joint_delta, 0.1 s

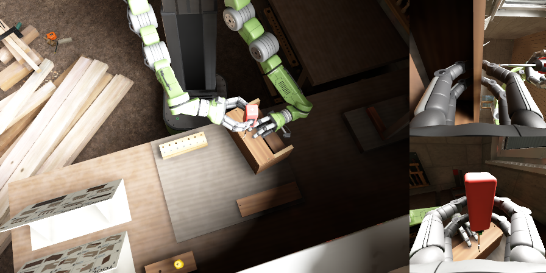R joints -20 12 52 50 91 -81 53, 587 223 1168, 15 97 -17, 99 -15 0, 35, tips 19 -23 145, 18 28 147, -18 28 146, -18 -22 144. L joints 38 12 47 8 129 -124 110, 568 265 959, 47 -88 0, 0 0 100, 6, tips 18 10 147, 18 -12 146, -18 -12 147, -18 10 147. Torso joints 742. Base. Camera 1091 74 2208, -38 -1 -92, 2 100 -2

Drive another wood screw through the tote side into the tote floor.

R500499501501500500500485t500538479i499446467m499446468r499549464 L499498502501500501500494t500488495i500521489m500520490r500479490 B500500500
